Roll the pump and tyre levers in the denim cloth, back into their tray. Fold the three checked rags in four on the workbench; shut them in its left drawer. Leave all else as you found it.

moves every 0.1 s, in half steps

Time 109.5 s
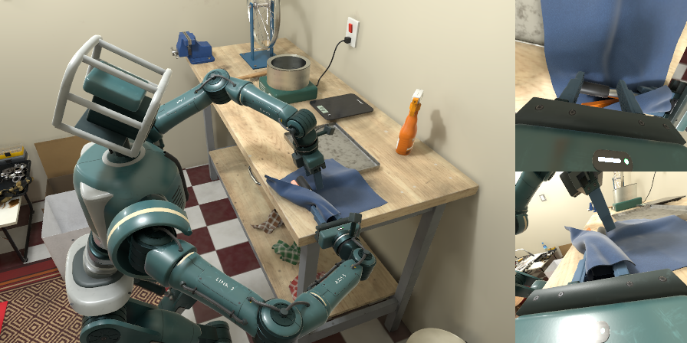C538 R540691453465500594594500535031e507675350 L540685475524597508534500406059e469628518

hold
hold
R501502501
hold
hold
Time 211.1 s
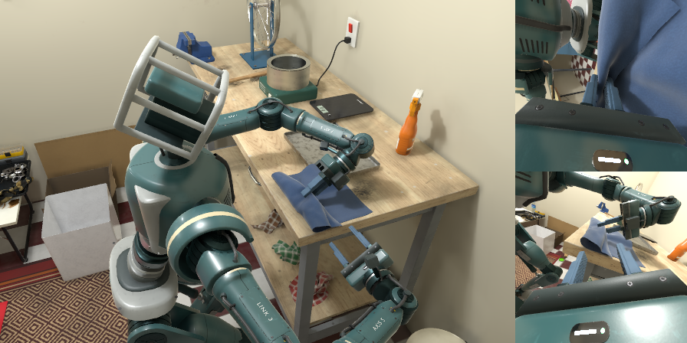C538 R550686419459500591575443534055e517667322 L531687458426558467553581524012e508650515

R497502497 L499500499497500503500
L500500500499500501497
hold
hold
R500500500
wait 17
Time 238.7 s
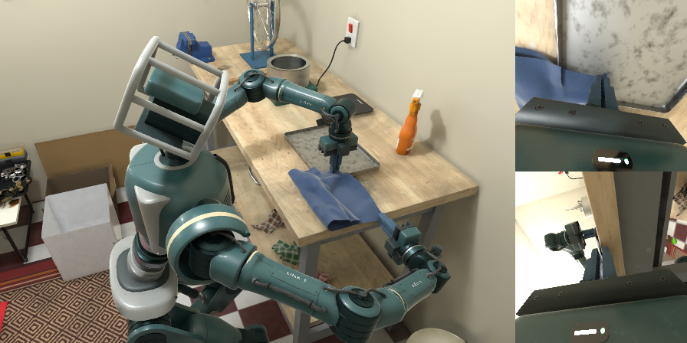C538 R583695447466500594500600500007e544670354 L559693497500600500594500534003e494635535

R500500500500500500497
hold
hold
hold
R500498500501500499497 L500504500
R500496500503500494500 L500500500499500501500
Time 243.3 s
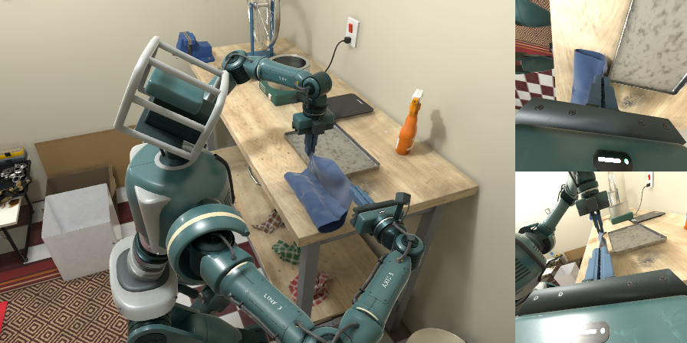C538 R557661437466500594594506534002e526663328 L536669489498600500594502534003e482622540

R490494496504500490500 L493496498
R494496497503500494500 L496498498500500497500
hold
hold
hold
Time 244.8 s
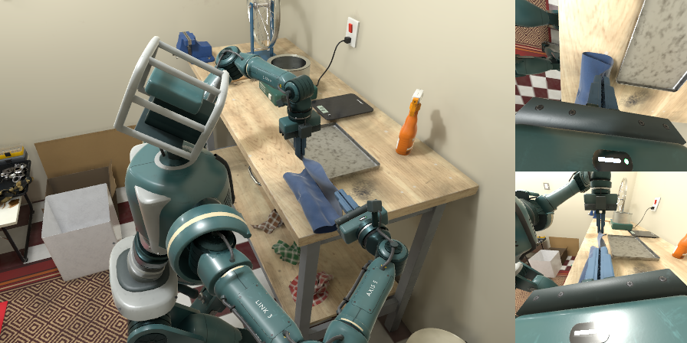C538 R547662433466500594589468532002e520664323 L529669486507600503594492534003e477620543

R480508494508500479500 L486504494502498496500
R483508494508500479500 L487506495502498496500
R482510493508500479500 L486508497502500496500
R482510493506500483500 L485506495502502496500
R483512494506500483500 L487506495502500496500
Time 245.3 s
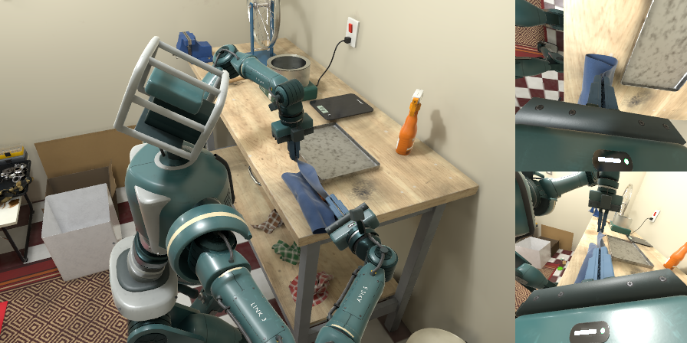C538 R542665432466500594581450529002e516664320 L525671485512599505593488534003e475619544

R486514494506500483500 L490508496502500496500
R483514494506500483500 L489510497502500496500
R483514494505500485500 L487510495
R485514495505500485500 L487510495500500497500e493492501
R486514494506500483500 L489510497502500496500e492492500
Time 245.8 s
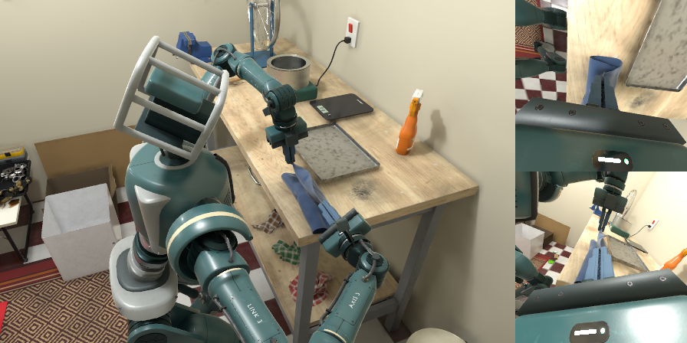C538 R538668430466500594572436526002e512663318 L522674484515599506593484534003e474618545

R486516494506500483500 L489510497502500496500
R486516494506498486500 L490510496502500496500
R486516494506498486500 L492510497502500496500
R487516495506500483500 L490512498502500496500
R489516497505500485500 L490512498502500496500
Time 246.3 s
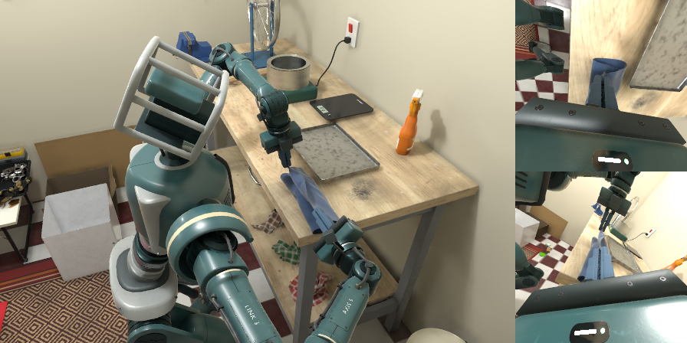C538 R534673429466500594561424522002e509663316 L519677483519598507592479534003e472618545

R487518495503500489500 L492512497502500496500
R489520497504500490500 L492514497503500497500
R492520497504500490500 L492514497502500496500
R492520497503500492500 L493516496502500496500
R492520497502500490500 L494516497502500496500
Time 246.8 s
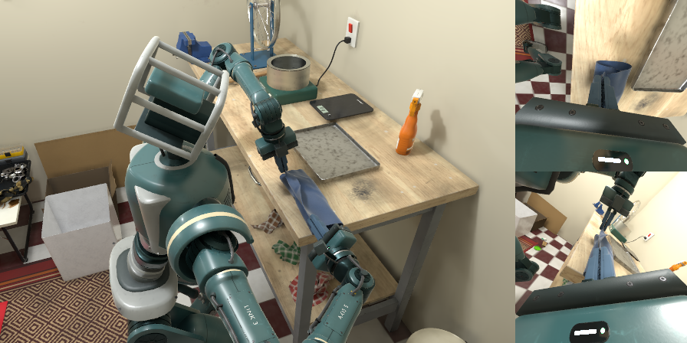C538 R531678428466500594554418519002e508663316 L517681482523597509591475534003e473618545

R493520498502500490500 L494514497502500496500
R493520498503500492500 L493514498502500496500
R493520496503500492500 L493516498502500496500
R493520496503500492500 L496516498502500496500
R493520498503500492500 L496514498502500496500
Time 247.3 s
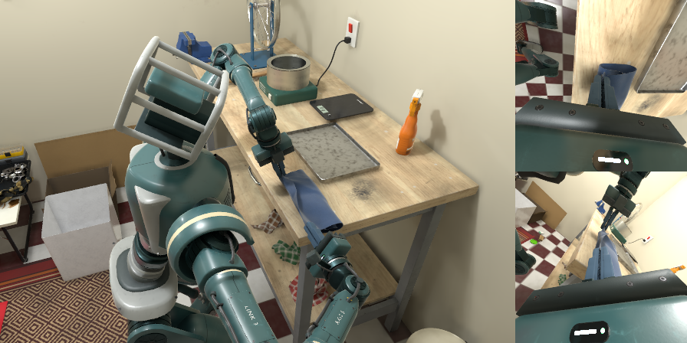C538 R529684427466500594547413517002e507663315 L515685482527596510590471533003e473618545

R494518500502500493500 L496512498
R496512498502500496500 L496508498501500499500
R499506499 L497506500501500499500
R499502499500500497500
hold
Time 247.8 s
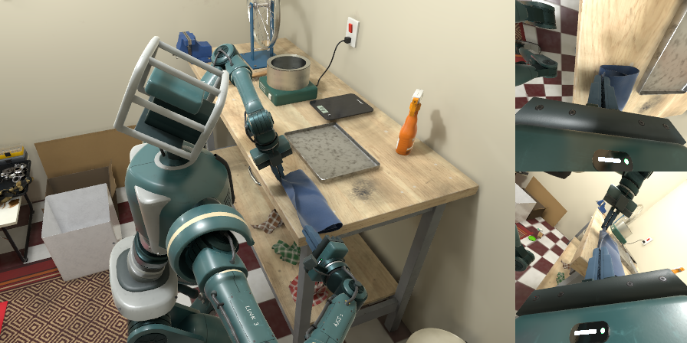C538 R528686427466500594544412516002e507663315 L515687482528595511589470533003e474618545

R500500500 L500500500
hold
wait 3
R500500500500500500520
hold
hold
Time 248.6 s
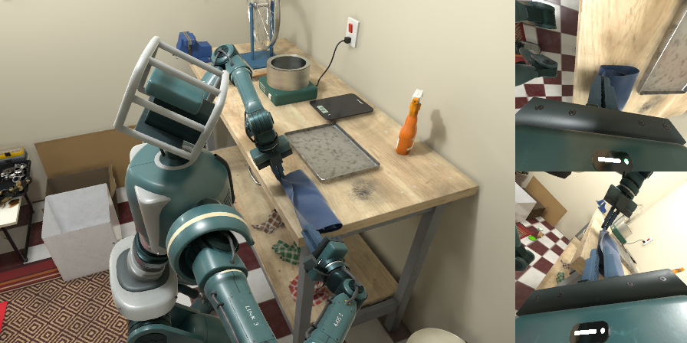C538 R528686427466501594544412516015e507663315 L515687482528595511589470533003e474618545

hold
hold
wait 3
R503500494499500501500
R505500487497500503500
R512500478497500506500
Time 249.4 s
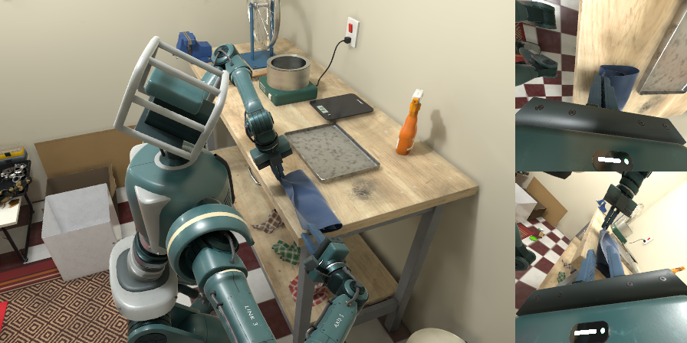C538 R529686425466501594545412517022e506663315 L515687482528595511589470533003e474618545

R518500469498500510500
R523506467497500514500
R527512471495500515500
R524514482492500521500
R519514493490498527500
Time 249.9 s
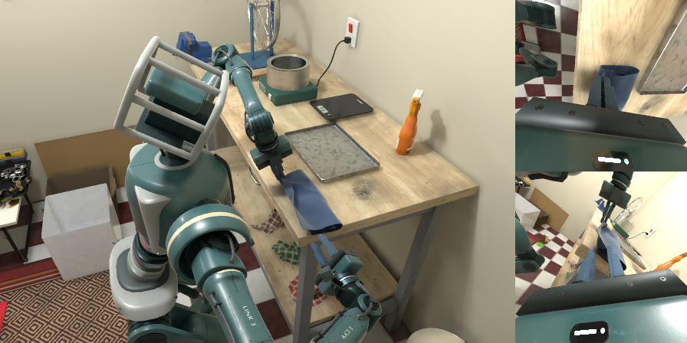C538 R535688418466500594557420521022e505662314 L515687482528595511589470533003e474618545

R516514499489500529500
R516514502489500529500
R516516502489500529500
R517518503488500528500
R517520506490500527500
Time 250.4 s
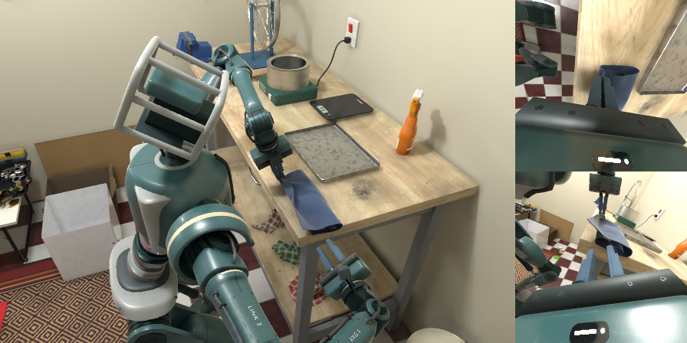C538 R539693418465501594576442528022e509665316 L515687482528595511589470533003e474618545

R518522507491500528500
R520522506489500529500
R520520506488502528500
R518520507488502528500
R518520507489500529500
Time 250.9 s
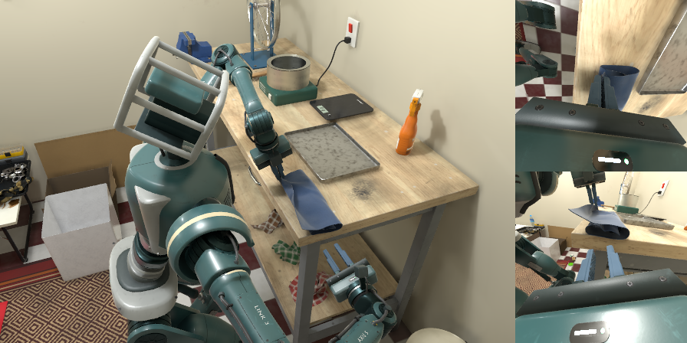C538 R545698420466501594589468533022e514669319 L515687482528595511589470533003e474618545

R518522507489500529500
R517520506491500528500
R517518506491500525500
R514516506491500522500
R511512503493500515500
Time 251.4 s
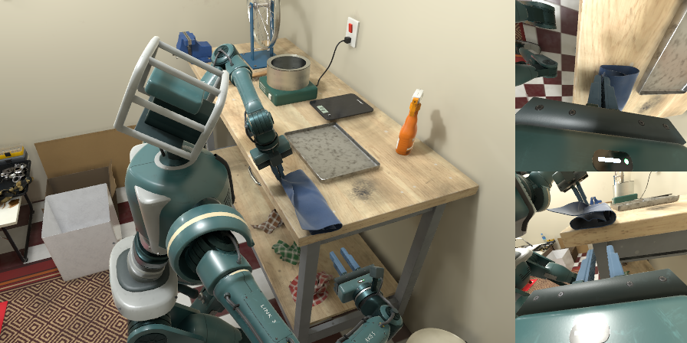C538 R549703421465500594594493535022e518673323 L515687482528595511589470533003e474618545

R507508502496502510500
hold
hold
R500500500500500500500
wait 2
R490506498
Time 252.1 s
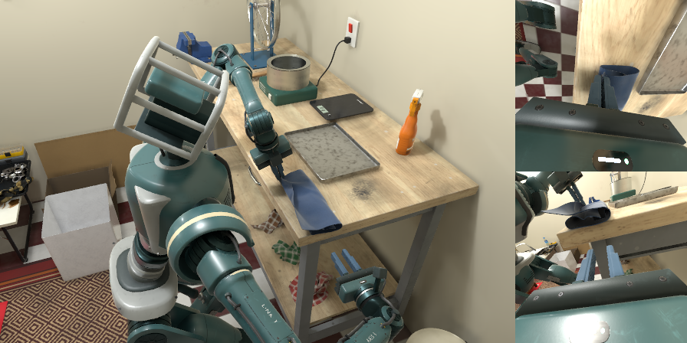C538 R550705422466500594594500534022e519673324 L515687482528595511589470533003e474618545

R479512495
R468518492
R459522492500498500500
R462520492
R475514494
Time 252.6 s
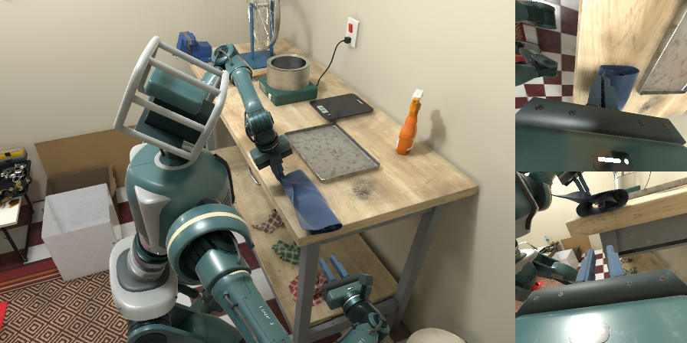C538 R542710420465500594594500535022e515673321 L515687482528595511589470533003e474618545

R487508495
hold
R500500500
hold
L500500500500500500517
hold
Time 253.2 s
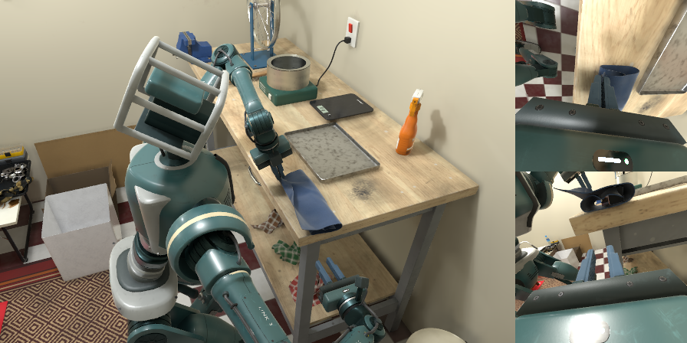C538 R540711419465500594594500535022e515672321 L515687482528595511589470533006e474618545

hold
hold
hold
hold
hold
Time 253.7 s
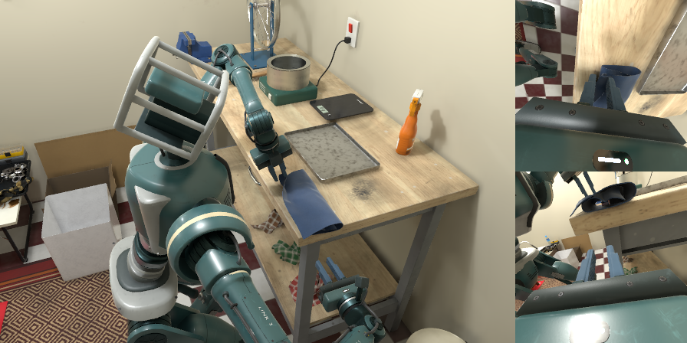C538 R540711419465500594594500535022e515672321 L515687482528595511589470533020e474618545

L499494499500500497512
L499488499
L497478497500500497500
L497470491502500496500
L500470477
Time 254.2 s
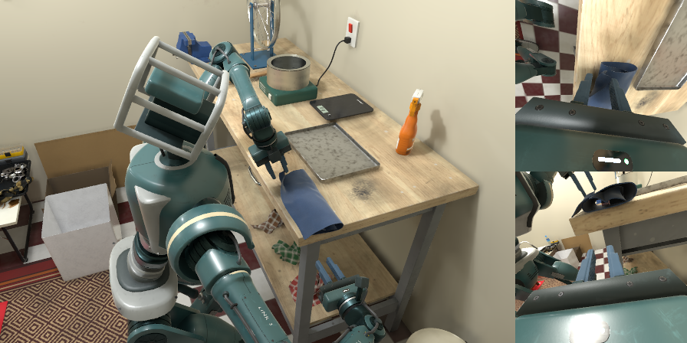C538 R540711419465500594594500535022e515672321 L514682481531594511588467533032e472616544

L506476461500502497500
L514486448
L518494441501500499500
L520498437e538482439
Re504494502 L520500437e534484440
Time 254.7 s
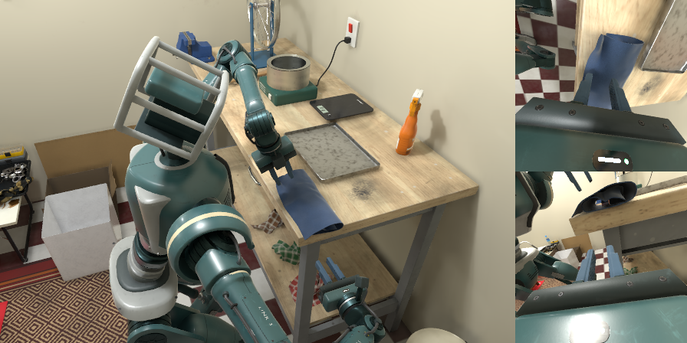C538 R540711419465500594594500535022e515673321 L518679466532594512588465532032e481611531

L518500441
L517500448
L512500463
L508500479
L504500490
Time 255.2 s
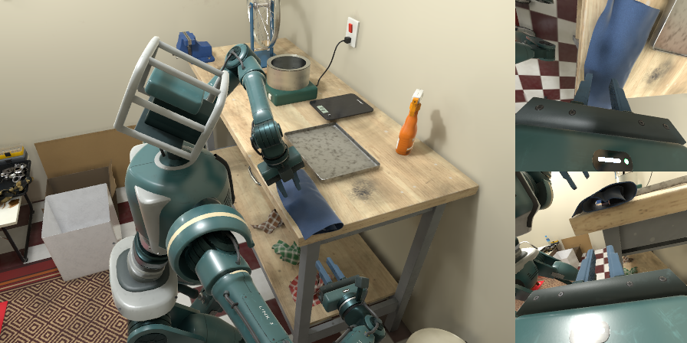C538 R540711419465500594594500535022e515672321 L521679454532594512588465532032e487610519

hold
hold
hold
L497504500500500497505
L496508498502500496500
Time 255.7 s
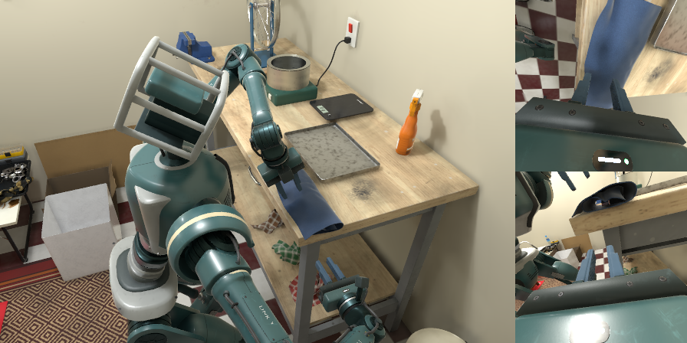C538 R540711419465500594594500535022e515672321 L521679454534593512588464532037e487610519

L492516497503500492500
L489524497503500486500
L487530495506500483500
L487532495507500482500
L489530497505500485500
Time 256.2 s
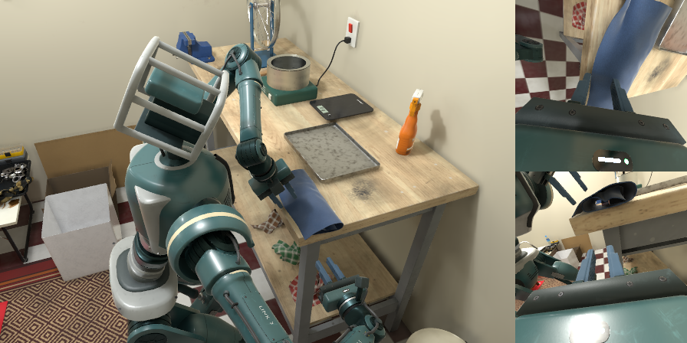C538 R540711419465500594594500535022e515672321 L518687453547587517582450530037e487608513

L492526497503500489500
L496522498
L499518499
L499518499e503500489
L497518500e503500489
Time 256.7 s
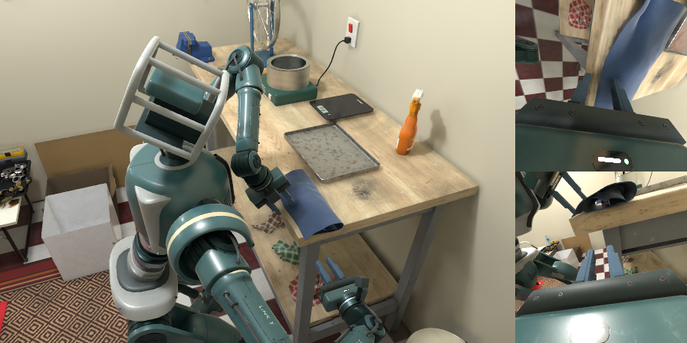C538 R540711419465500594594500535022e515672321 L518692453550585518580447529037e489608508

L500516500
L500516500
L500514500
L499514499
L500510500
